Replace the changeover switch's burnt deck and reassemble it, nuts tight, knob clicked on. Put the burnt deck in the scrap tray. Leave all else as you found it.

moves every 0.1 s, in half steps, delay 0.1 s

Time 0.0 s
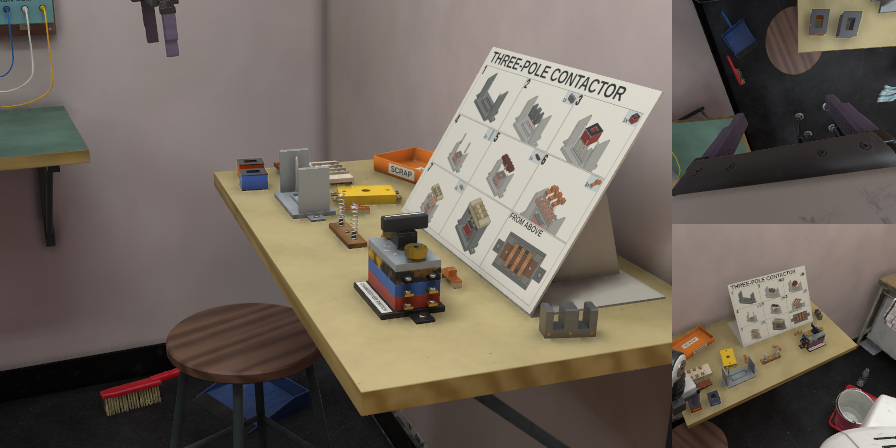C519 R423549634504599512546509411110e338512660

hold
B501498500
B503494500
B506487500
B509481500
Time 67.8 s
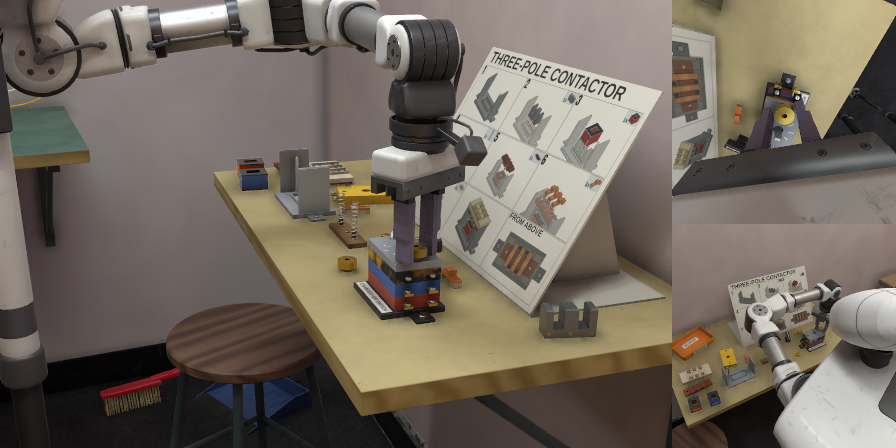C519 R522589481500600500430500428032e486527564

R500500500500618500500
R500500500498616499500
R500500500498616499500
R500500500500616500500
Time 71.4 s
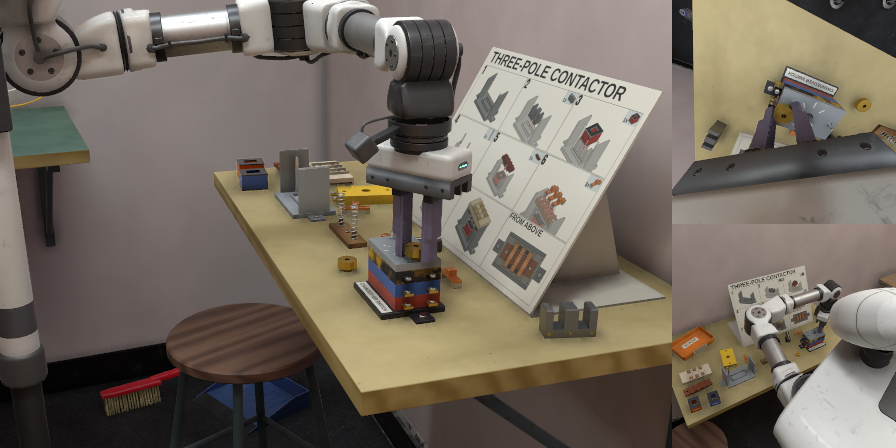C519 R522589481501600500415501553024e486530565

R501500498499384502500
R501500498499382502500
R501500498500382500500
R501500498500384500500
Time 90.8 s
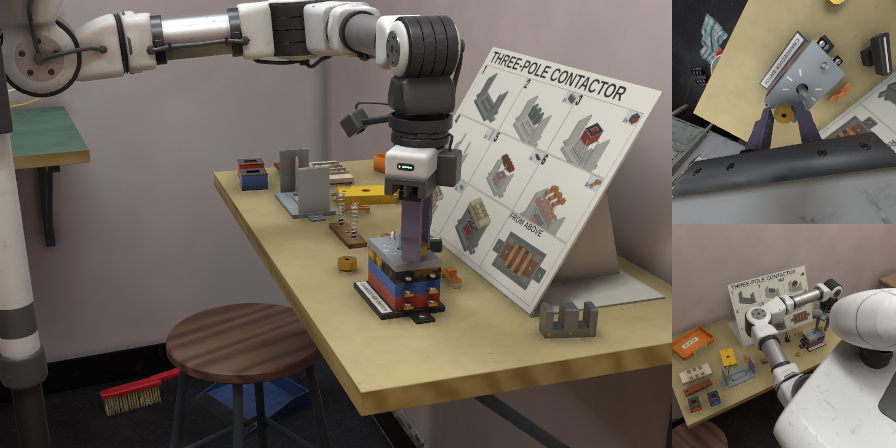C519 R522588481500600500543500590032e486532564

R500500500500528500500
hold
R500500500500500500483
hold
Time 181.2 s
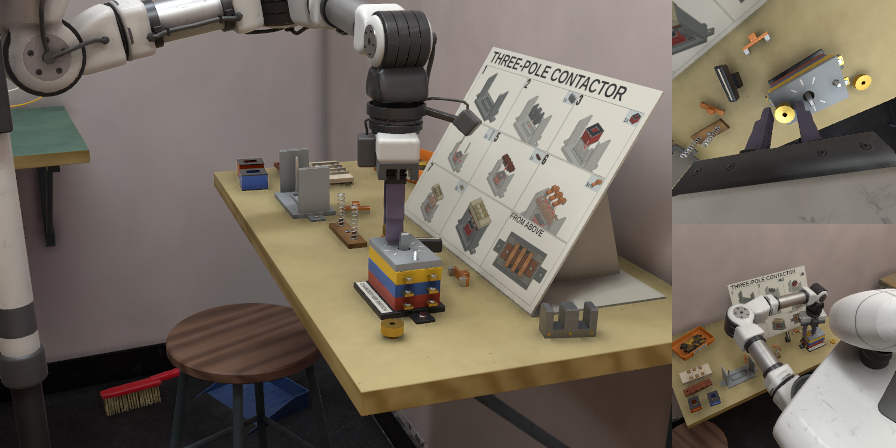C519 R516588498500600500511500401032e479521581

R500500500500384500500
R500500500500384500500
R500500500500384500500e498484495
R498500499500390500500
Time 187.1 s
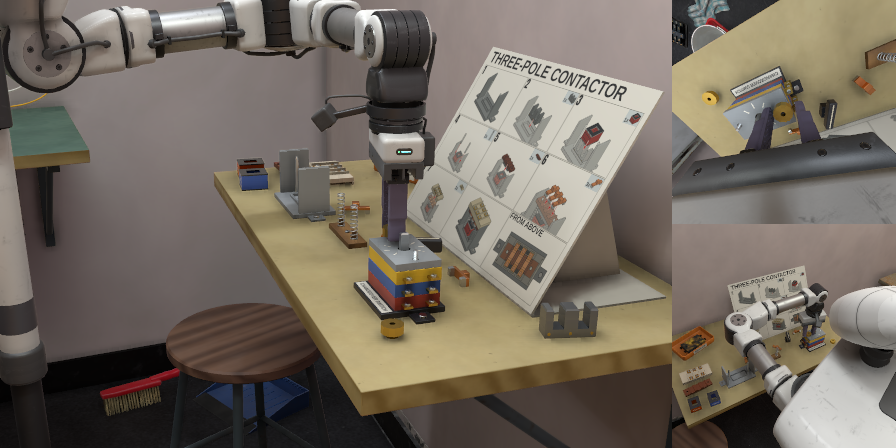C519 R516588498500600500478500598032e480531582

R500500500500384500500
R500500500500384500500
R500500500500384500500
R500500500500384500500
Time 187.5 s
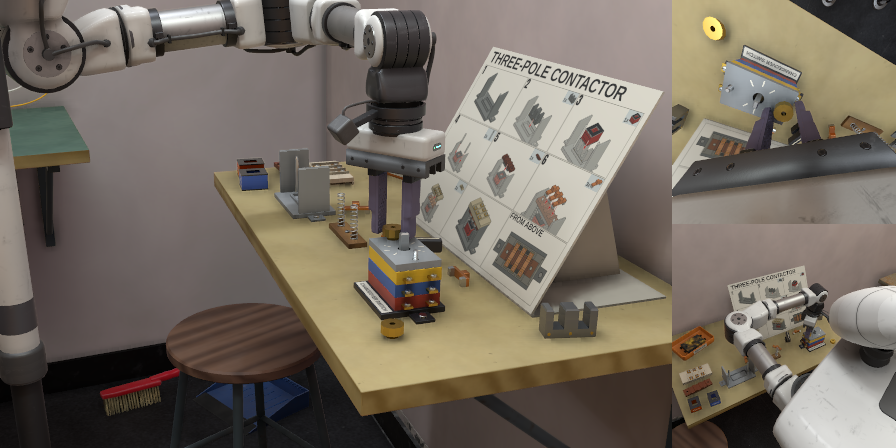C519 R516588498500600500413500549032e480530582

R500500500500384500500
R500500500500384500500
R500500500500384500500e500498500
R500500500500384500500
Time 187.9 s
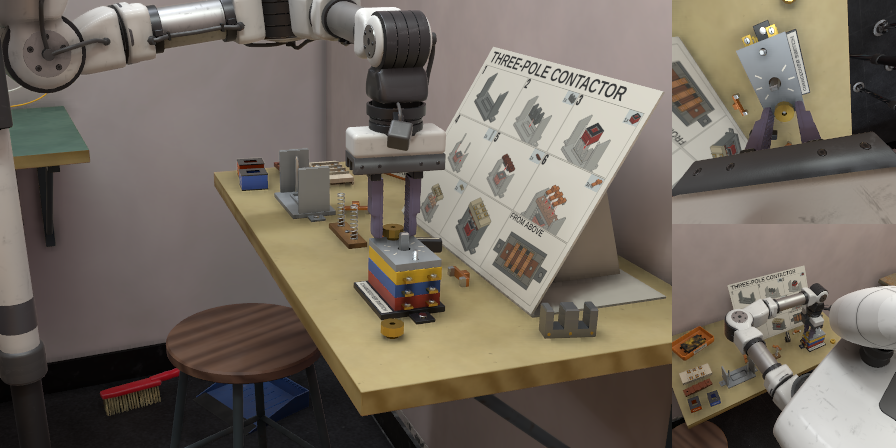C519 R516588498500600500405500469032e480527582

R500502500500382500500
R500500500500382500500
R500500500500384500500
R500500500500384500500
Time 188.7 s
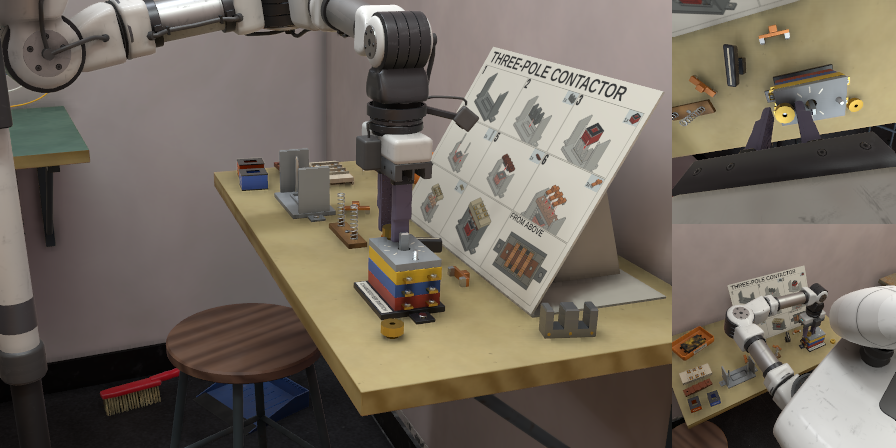C519 R516588498500600500541500409032e479523581

R500500500500384500500e499490497
R500500500500384500500
R500500500500392500500
R500500500500430500500
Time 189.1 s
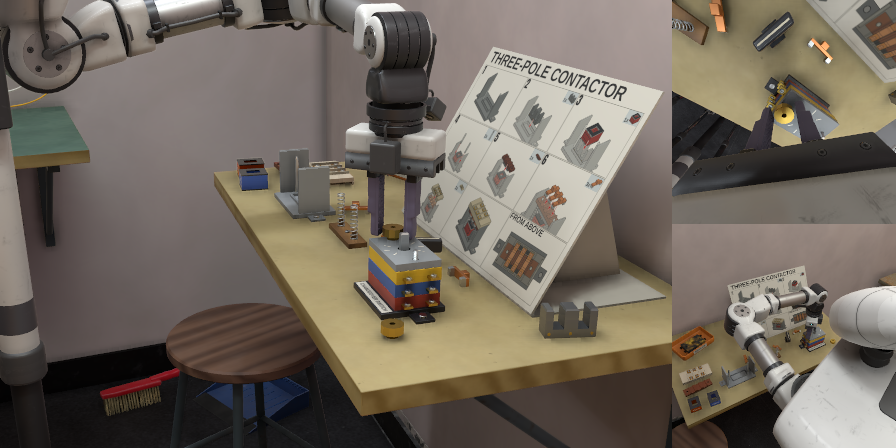C519 R516588498500600499595500469032e479520581

R498500499500472500500
hold
R500500500500500500483
hold
hold
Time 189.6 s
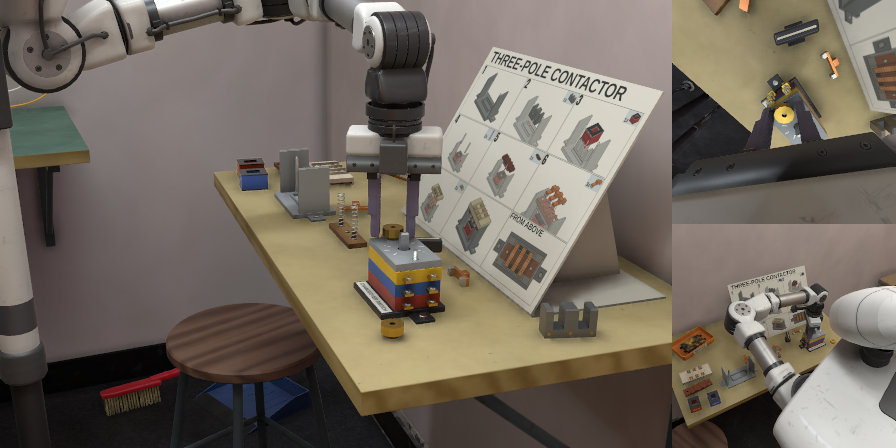C519 R516588498501600500600499490032e479518581

hold
hold
hold
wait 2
R500500500500548500500
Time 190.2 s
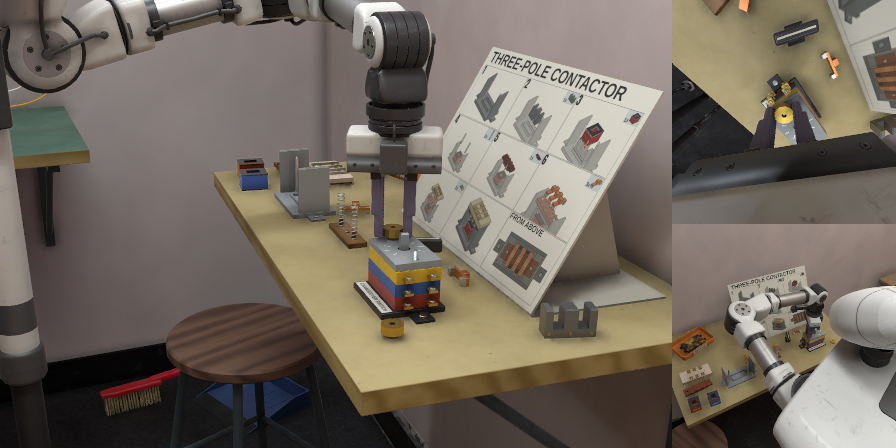C519 R516588498500600500600499490024e479518581

R500500500500594500500
R500500500500614500500
R500500500500610500500
R500500500500490500500
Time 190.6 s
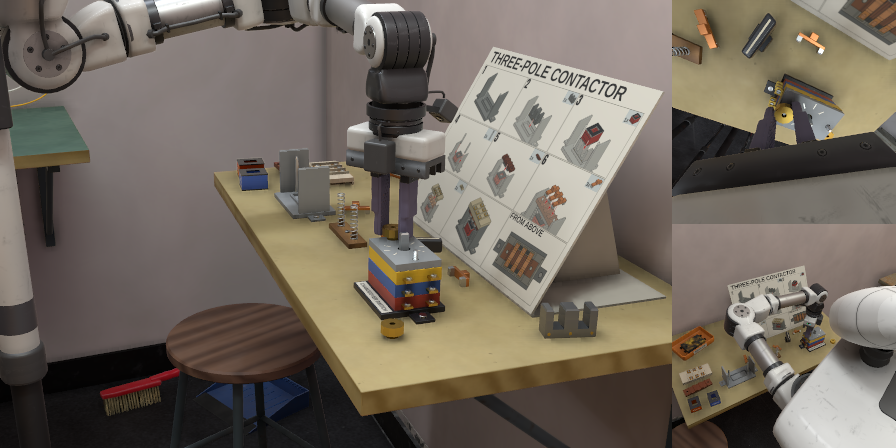C519 R516588498500600499575499434024e479520581

hold
hold
hold
hold
R500500500500516500500
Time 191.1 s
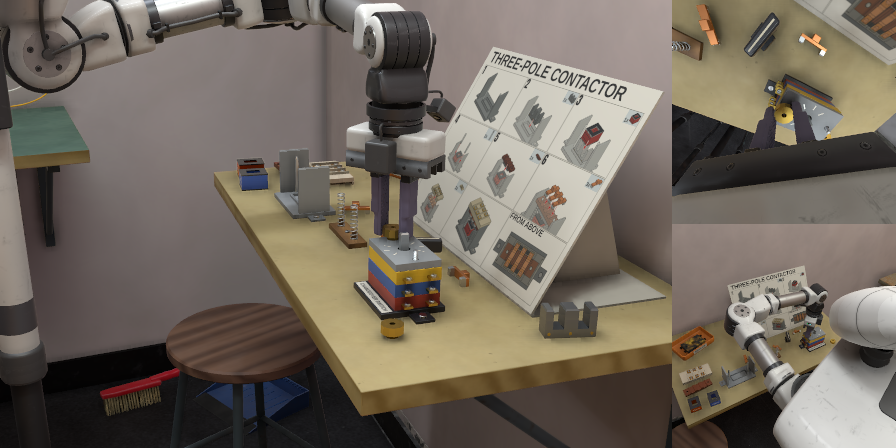C519 R516588498500600499584499445024e479520581

R500500500500532500500
R500500500500540500500
R500500500500538500500
R500500500500530500500
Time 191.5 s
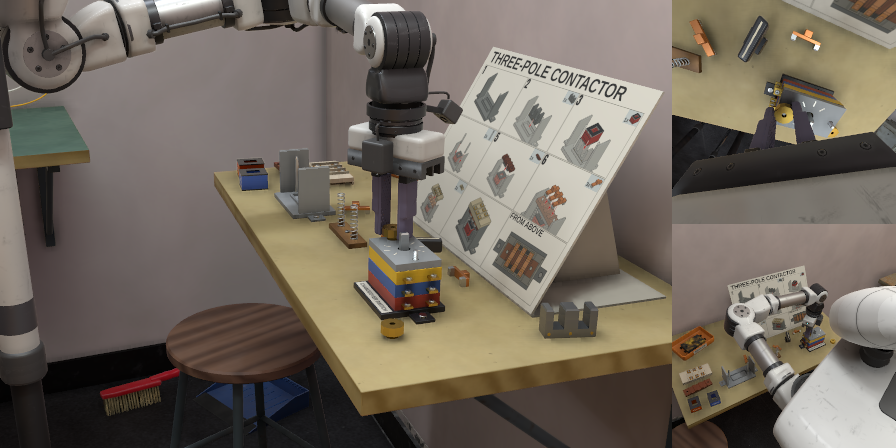C519 R516588498500600499573499432024e479521581

R500500500500520500500
R500500500500516500500
R500500500500498500500
hold
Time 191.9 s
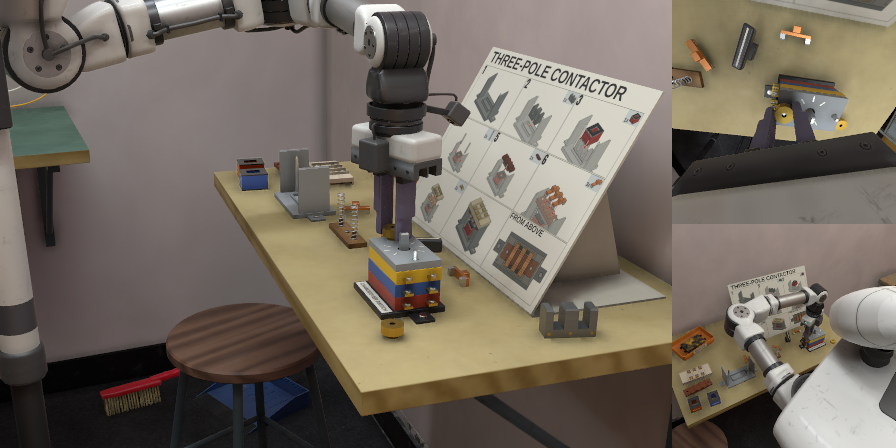C519 R516588498500600499562499421024e479521581

hold
hold
hold
R500500500500510500500
R500500500500520500500
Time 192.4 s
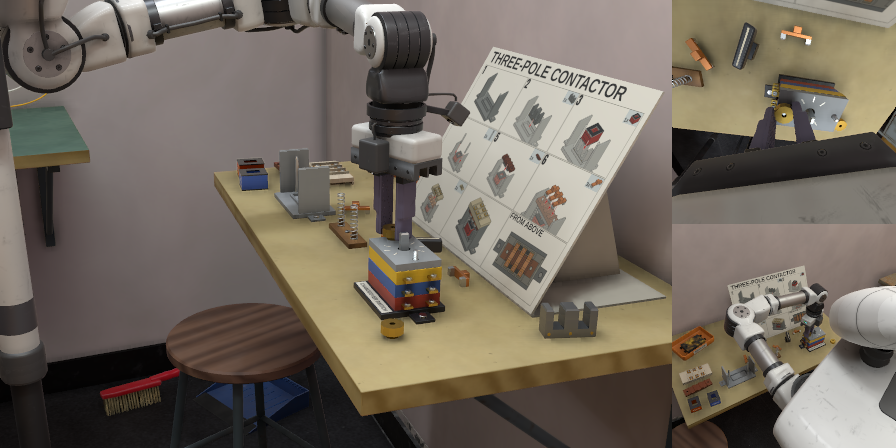C519 R516588498500600499563499423024e479521581

R500500500500518500500
hold
hold
R500500500500504500510
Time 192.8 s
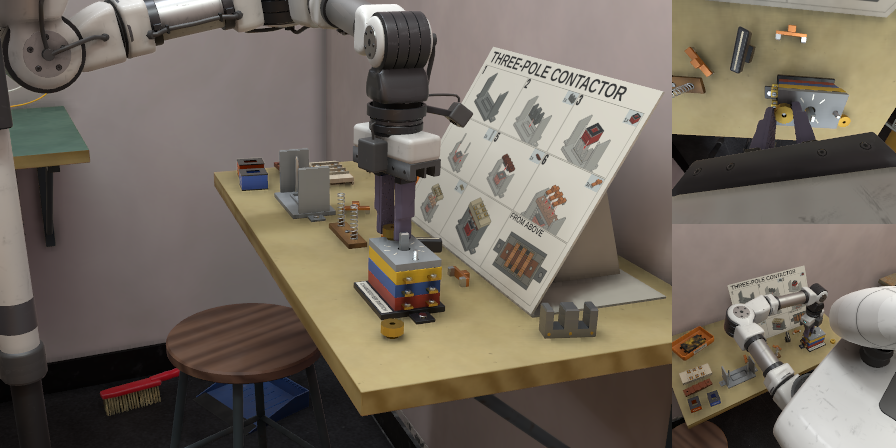C519 R516588498500600499557499418024e479521581

R500500500500502500509
hold
R500500500500502500500
hold
hold
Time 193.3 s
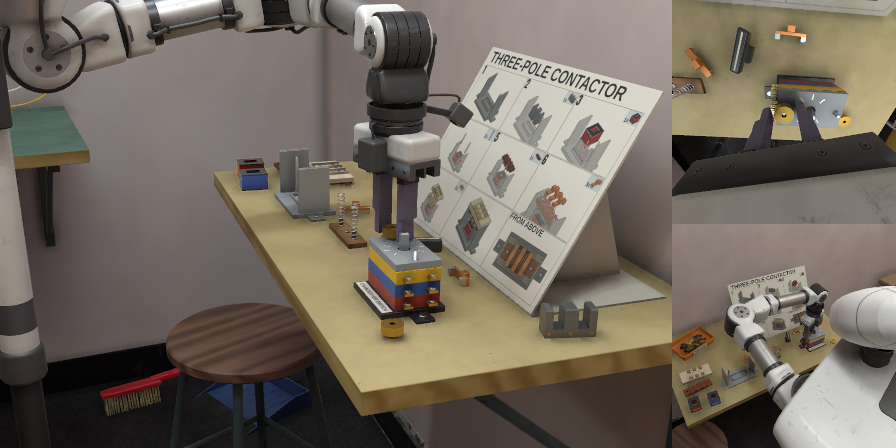C519 R516588498500600499556499417033e479521581

R500498500
R500484500
R500470496
R498466476500492500500
R496470447500484500503
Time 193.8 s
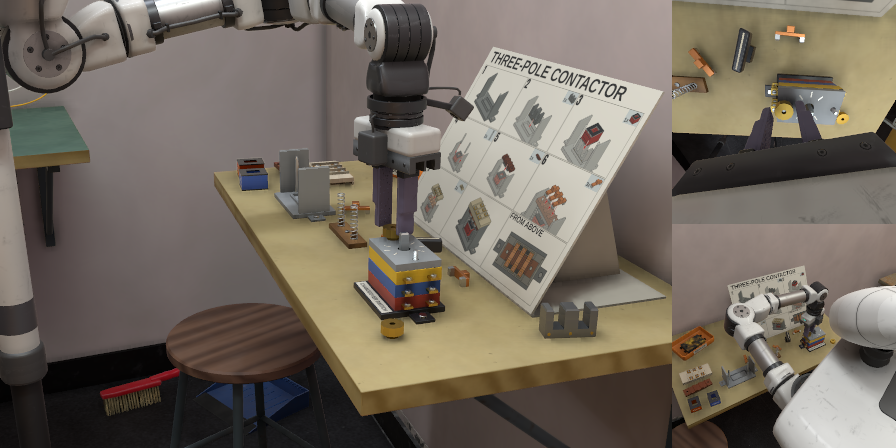C519 R516585498500600499556499417033e479520581

R494480419500474500500
R495492400500464500505
R494510395500460500500
R495526400500460500504
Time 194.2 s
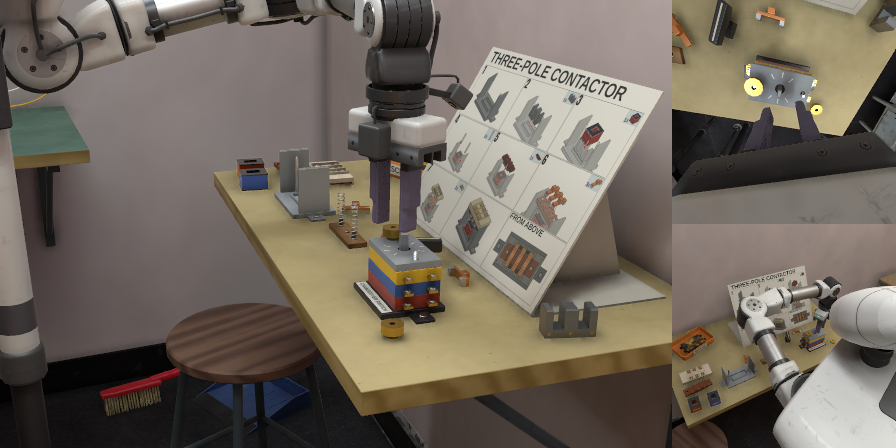C519 R515581483500600499570499428035e483517568

R495548421500464500500
R497564445500470500500
R498564471500478500500
R500550489500488500500
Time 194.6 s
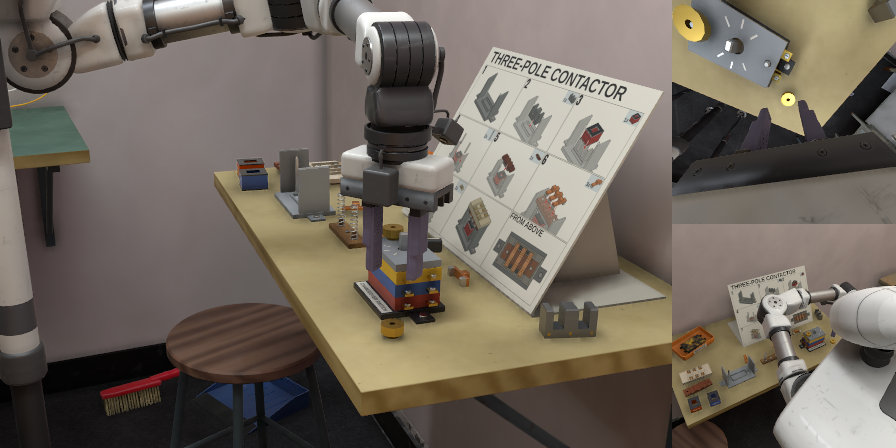C519 R514590466500600500586500449039e486521552

R501534498
R500520500
R500510500
hold
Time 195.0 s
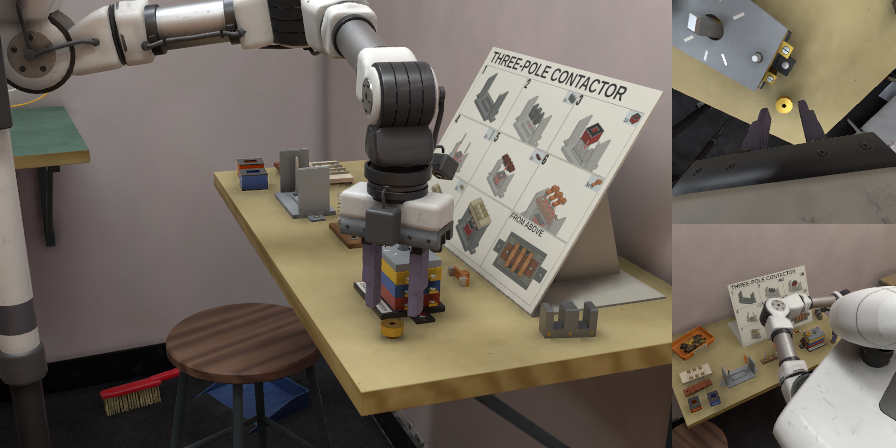C519 R514598465500600500589500454039e487525550

R500500500
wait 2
R498512499
R498526499498500499500
R498532499
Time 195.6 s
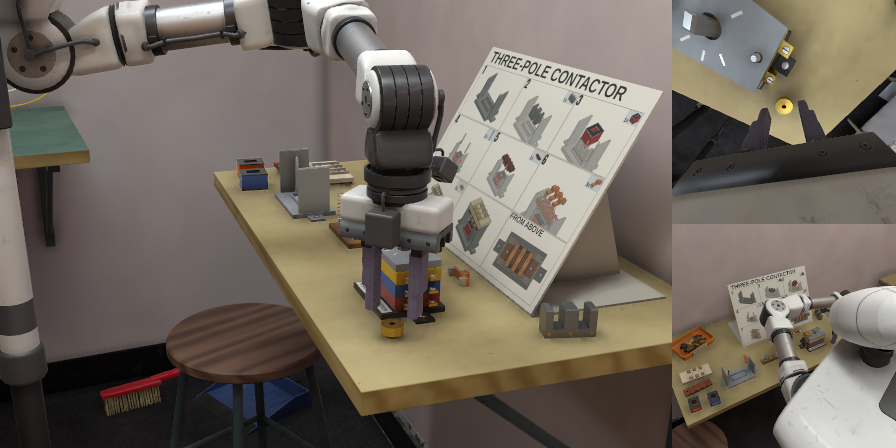C519 R514599465500600500589500454039e487525550

R500528500
R500516500
R500506500
hold
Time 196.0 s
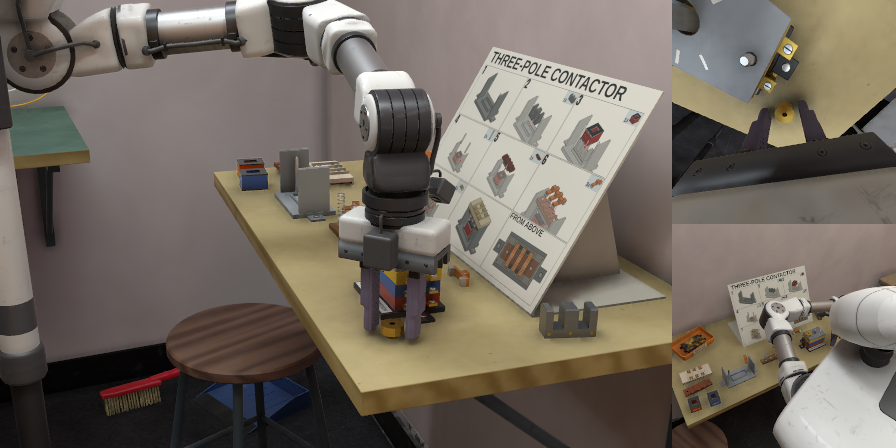C519 R514604465500600499589500454039e487528550

R500500500500500500475
hold
hold
hold
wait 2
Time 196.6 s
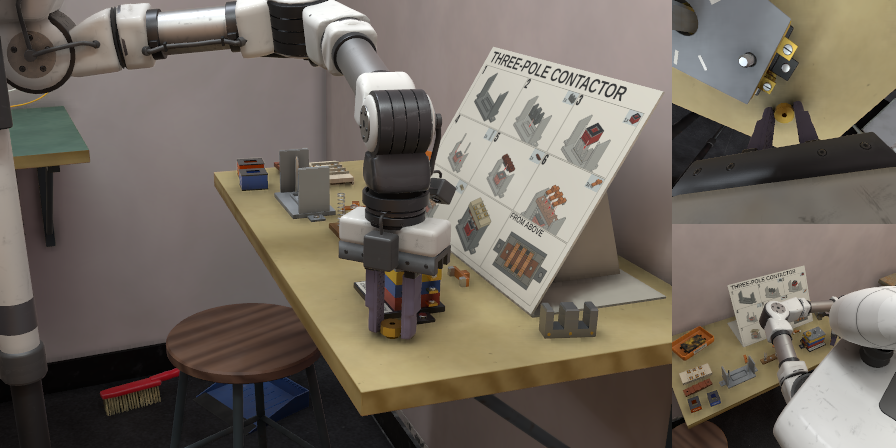C519 R514604465500600499589500454026e487528550

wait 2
R500484500
R500468500
R500450500500496500500
R501438503500490500500
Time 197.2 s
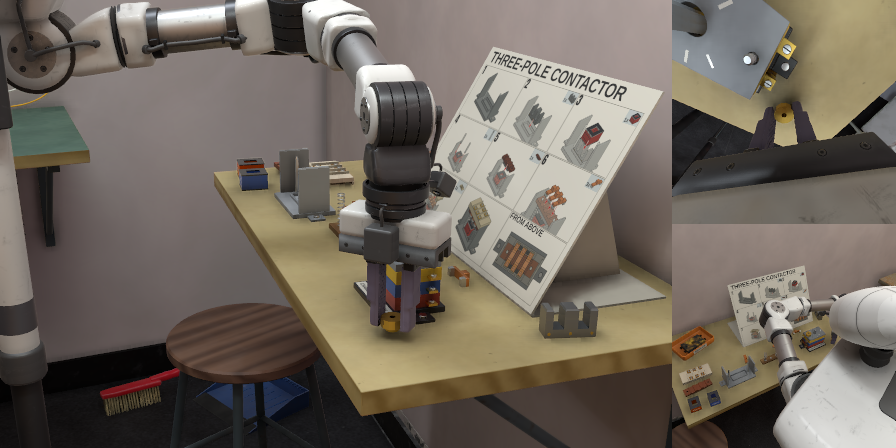C519 R514601464500600499589499454025e487527550

R504420508500480500500
R508412520500472500500
R518424543500468500500e489464534
R527446564502466501500
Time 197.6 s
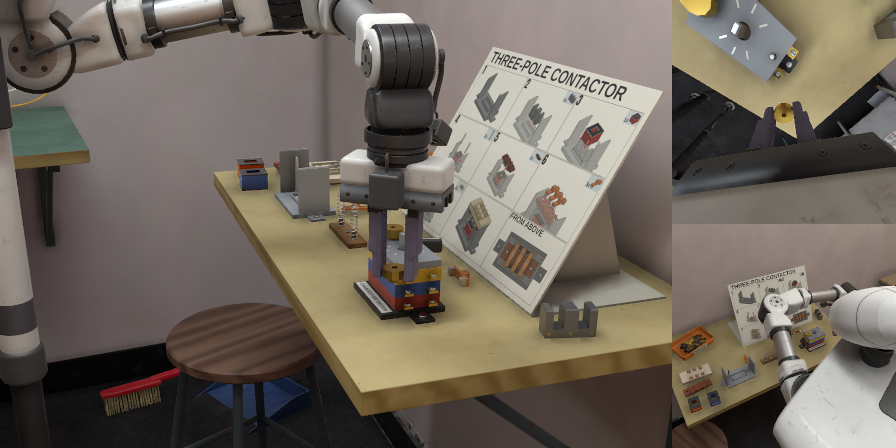C519 R515586466500600499594499466025e486518553

R531482571500470500500
R528512562500478500500
R518528539
R508528514
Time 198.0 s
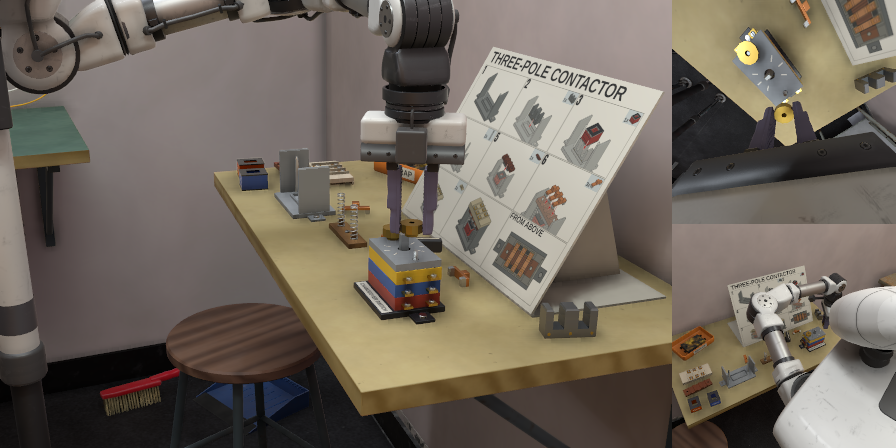C519 R521580480501600499599499486025e484515563

R500518500500500500500
hold
R500500500
hold
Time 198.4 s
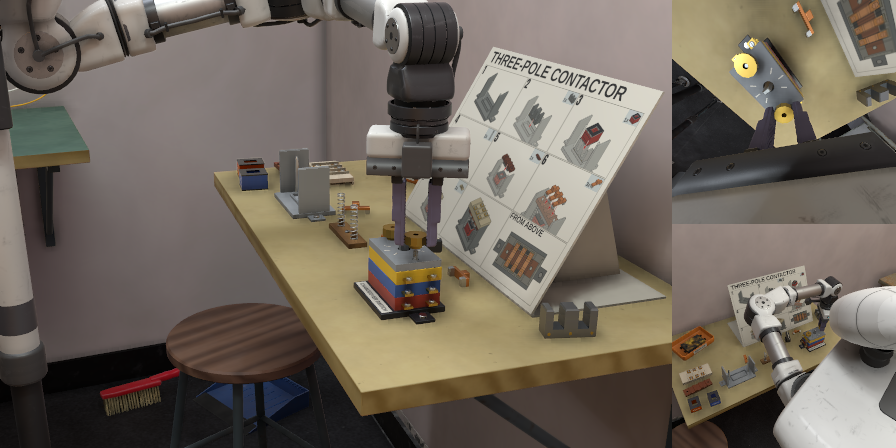C519 R521584481500600499599499487025e484517564

R500500500
R500504500
R500508500
R500510500
R500508500
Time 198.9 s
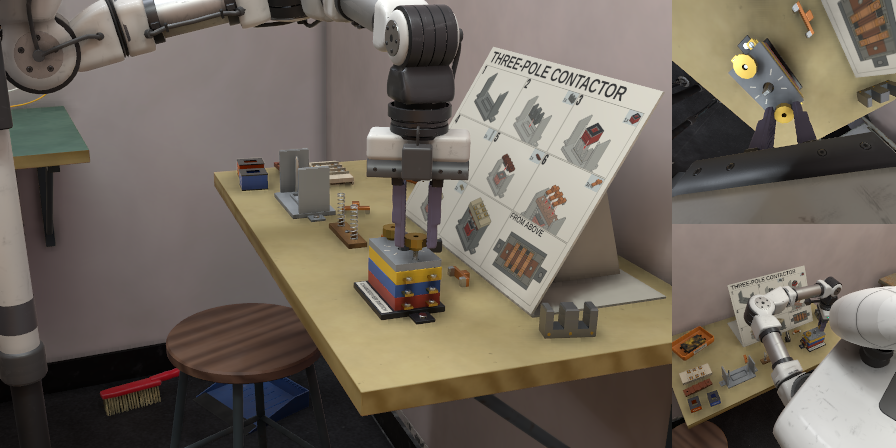C519 R522585481500600499599499487025e484518564

R500510500
R500508500
R499506502
hold
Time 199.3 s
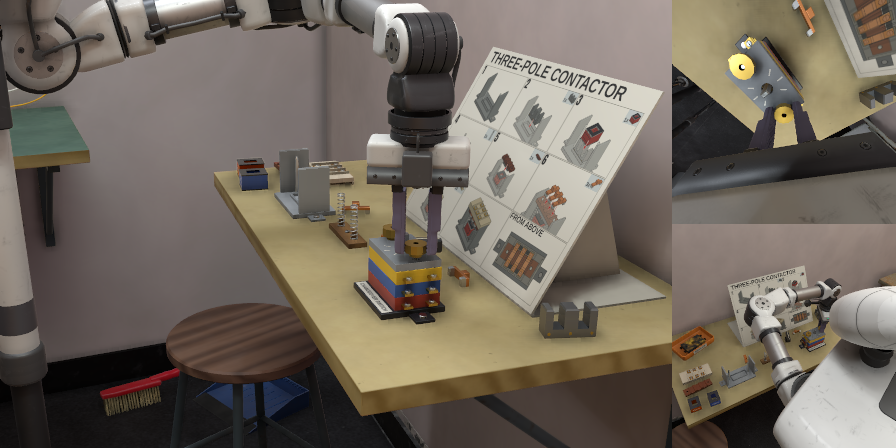C519 R522587481500600499599500487025e484518564

hold
R499504502500546500500
R499502502500594500500
R499502502501616498500
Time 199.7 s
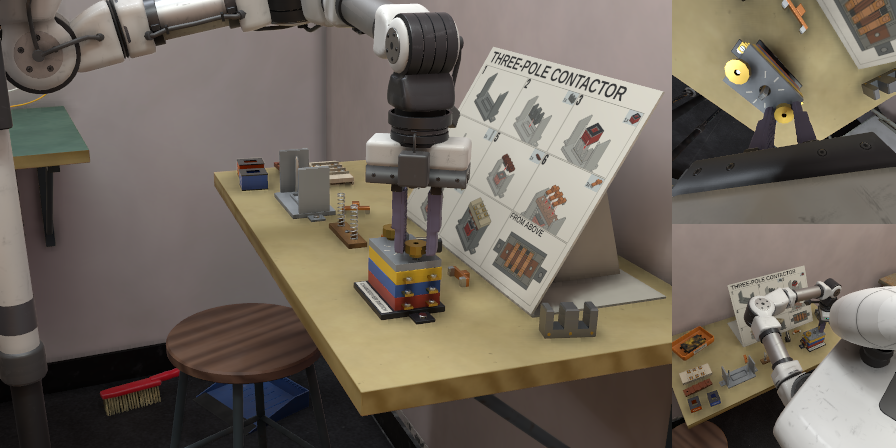C519 R522587481500600499594499467025e484519564

R499502502501618498500
R499502502501618498500
R499502502501618498500
R499502502499616497500
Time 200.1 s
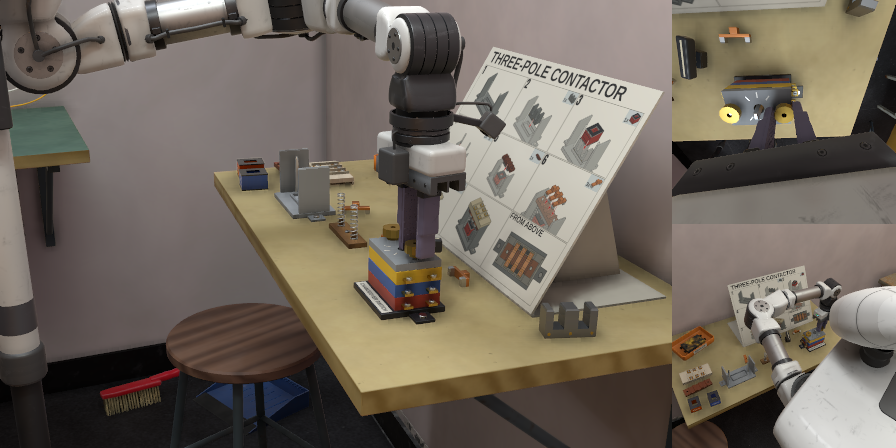C519 R522587481500600499538499408025e485522564

R499502504499616497500
R499502504498618499500
R499502504500618500500
R499502504500618500500
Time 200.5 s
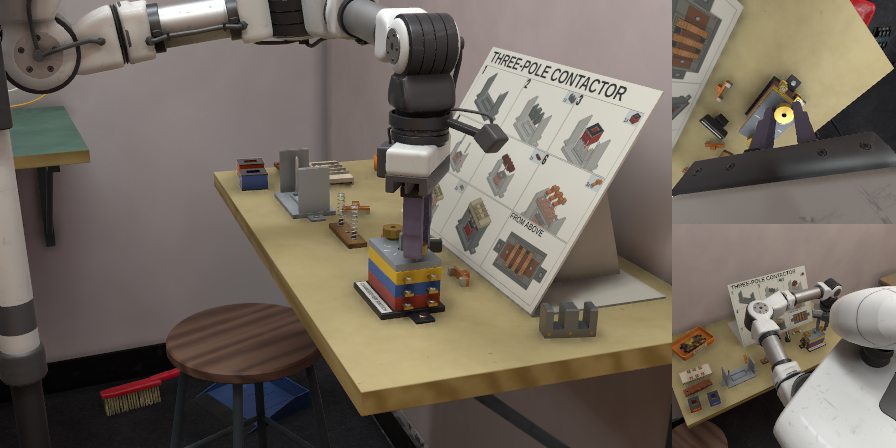C519 R522587481500600499457499410025e485524564

R499502504500618500500
R499502504500618500500
R498502506500618500500
R498502506500618500500
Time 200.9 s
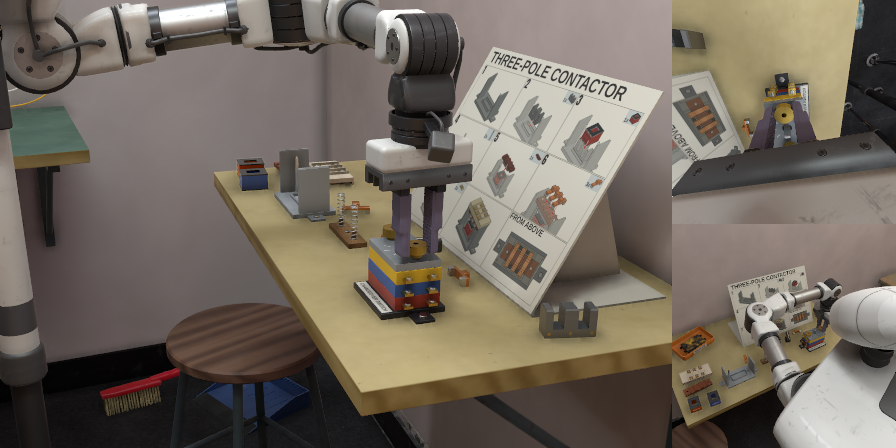C519 R522587481500600499404500471025e485526565

R500502506501616498500
R500502504501616498500
R500502504501618498500
R500502504501618498500
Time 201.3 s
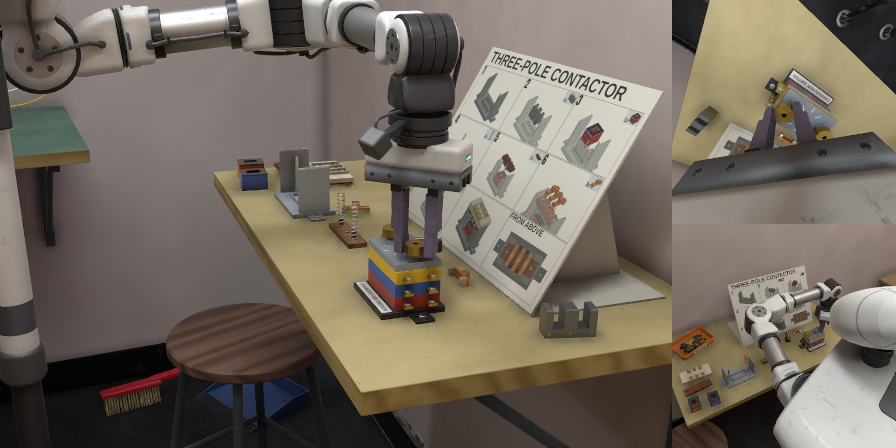C519 R521587481500600499414500552025e486528565

R500502504499618497500
R500502504499618497500
R502502505499618497500
R502500505499616497500
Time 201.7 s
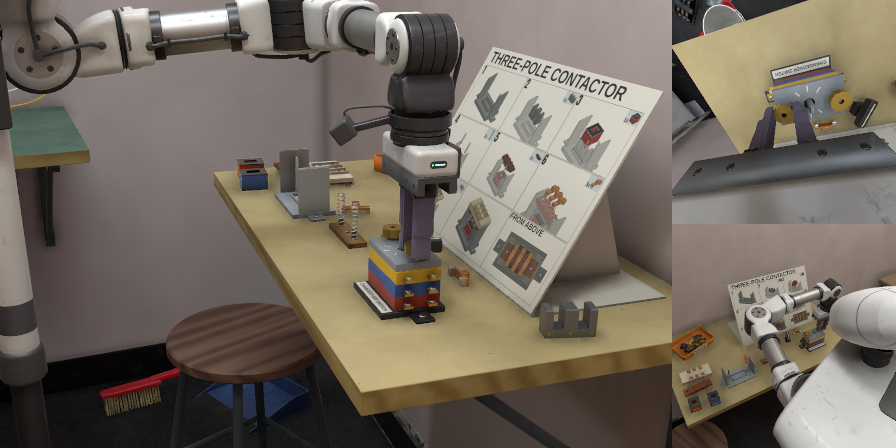C519 R521587481500600499482501598025e486530565

R501500503499616497500
R501500503499618497500
R501500503499610497510
R501500503498570499507
